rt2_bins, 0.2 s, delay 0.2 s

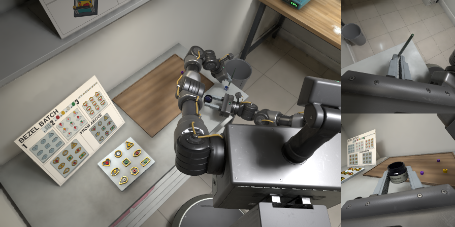R 539 140 89, 26 97 0, 97 -26 0, 42. L 675 28 101, 11 -64 -76, -99 -17 0, 5. Base. Camera -264 350 1267, 52 -2 -86, 4 -100 4

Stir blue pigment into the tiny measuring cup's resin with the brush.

0 128 128 128 128 128 128 179 122 127 128 128 128 128 255 128 128 128
